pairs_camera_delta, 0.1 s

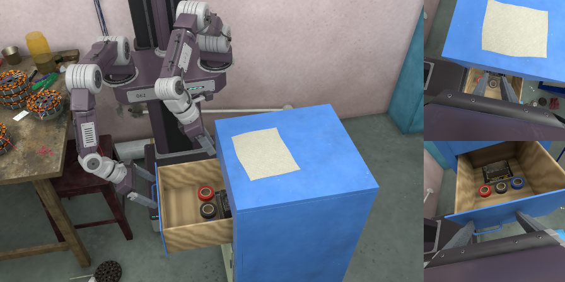R -207 178 1402, 67 45 59, 16 69 -71, 110. L -5 19 1264, 42 63 65, 14 67 -73, 32. Camera 1207, -5 -71 -70

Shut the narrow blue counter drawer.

R: position x=+49 y=-7 z=+3 rotation rx=+0.1 ry=+0.2 rz=+0.0 | L: position x=+22 y=-35 z=-10 rotation rx=+1.2 ry=-0.1 rz=+4.4
